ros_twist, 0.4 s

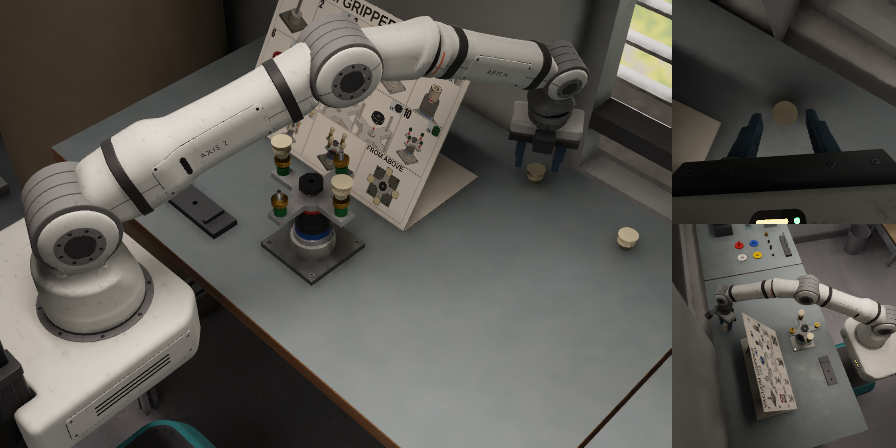R 766 -271 51, 17 11 -98, 52 -85 -1, 50. Base. Camera -301 -833 1068, 50 49 -71, 70 -72 0

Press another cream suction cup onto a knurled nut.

twist: {linear: {x: 0.013, y: 0.005, z: -0.057}, angular: {x: 0.00, y: 0.00, z: 0.00}}
gripper: {position: 0.050}
cmd_vel: {linear: {x: 0.000, y: 0.000}, angular: {z: 0.000}}
